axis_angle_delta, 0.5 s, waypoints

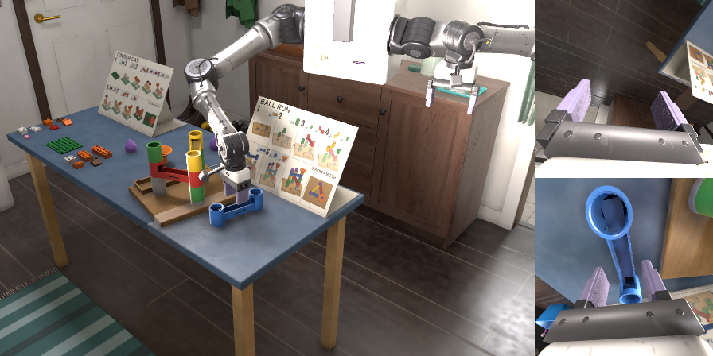R 541 -152 79, 0 0 -100, -39 -92 0, 53. L 354 405 420, 0 0 -100, 0 -100 0, 94. Base. Camera 1674 603 915, -76 -43 -50, -49 87 -1

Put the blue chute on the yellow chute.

right position: 0.1 -0.1 -4.8; rotation: -0.53 0.50 -0.68 0.1; gripper: 2.4
left position: 0.0 0.0 0.0
base: 0.0 0.0 0.0
